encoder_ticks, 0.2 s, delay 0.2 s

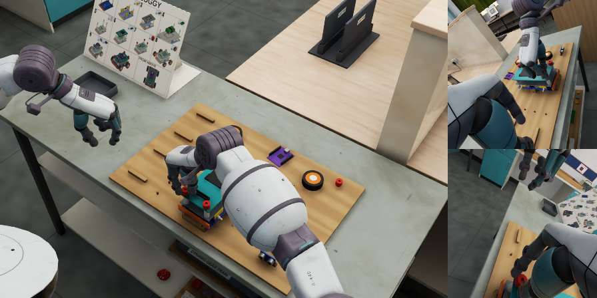R joints 137 37 -84 106 105 -62 -10, 702 45 889, -2 -1 -100, 18 98 -1, 0, tips 11 42 155, 36 65 155, 9 55 87. L joints 151 73 -86 120 105 -70 4, 641 262 983, 0 -1 -100, -70 72 0, 13, tips 22 -34 153, 23 -81 155, 9 -55 93. Torso joints 197. Base. Camera 111 -545 1905, 54 42 -72, 61 -79 0
3601,2466,1090,3253,3237,1343,1929,0,11,42,155,36,65,155,9,55,87,3764,2882,1070,3416,3246,1251,2096,13,22,-34,153,23,-81,155,9,-55,93,197,0,0,2048

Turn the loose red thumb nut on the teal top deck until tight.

3600,2465,1090,3251,3237,1344,1926,0,21,49,152,29,59,152,9,55,87,3763,2882,1070,3415,3246,1251,2095,13,22,-34,153,23,-81,155,9,-55,93,197,0,0,2048
